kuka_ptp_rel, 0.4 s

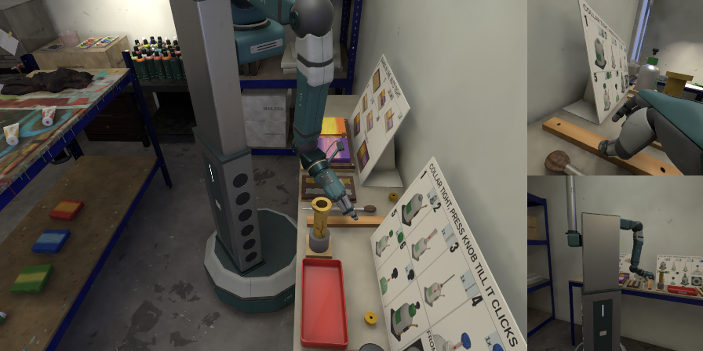R joints 93 87 101 -70 39, 63 -522 56, 35 -50 -79, -55 -80 26, 26, tips 15 18 124, 15 75 126, 7 43 74. Torso joints 898. Base. Camera -454 -963 735, 37 68 -64, 85 -52 -6

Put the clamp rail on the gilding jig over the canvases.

PTP_REL {A1 -0.17, A2 3.75, A3 -3.76, A4 -0.41, A5 0.62}
